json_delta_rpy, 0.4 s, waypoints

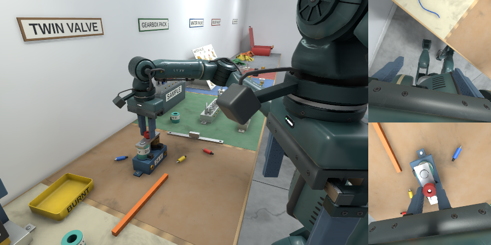R 511 -273 119, 0 -1 -100, 87 -50 0, 26. L 256 133 258, 0 0 -100, 0 -100 0, 110. Base. Camera 377 313 453, 2 -89 -45, -100 -3 0

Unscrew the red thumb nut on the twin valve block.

{"right": {"position": {"x": -0.2, "y": 1.7, "z": 0.1}, "rotation": {"roll": 0.6, "pitch": 0.3, "yaw": 51.9}, "grip": 0.16}, "left": {"position": {"x": 0.1, "y": 0.4, "z": -0.3}}, "base": {"forward": -0.1, "left": -0.1, "turn_left": 0.0}}
